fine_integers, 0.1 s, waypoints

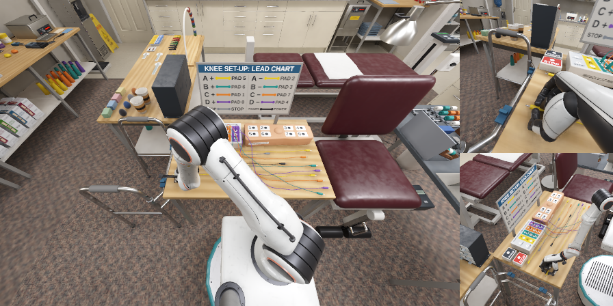R 469 468 -3, 1 46 -89, 100 -1 1, 0, tips 25 52 153, 26 80 156, 9 62 99, -14 57 88, -30 57 79. Base. Head 0 54. Camera 13 158 864, 58 0 -81, 0 -100 0
46929,46811,-307,-19660,-19548,-4791,0,2539,5172,15331,2601,7966,15584,879,6193,9870,-1381,5702,8835,-2975,5656,7929,0,0,0,12,9510

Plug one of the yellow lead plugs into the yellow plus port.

46892,46705,184,-19579,-19630,-4748,0,2635,6373,14842,2796,6862,14992,886,6297,9317,-1470,5919,8383,-2973,5794,7494,5,2,-3,-85,9453
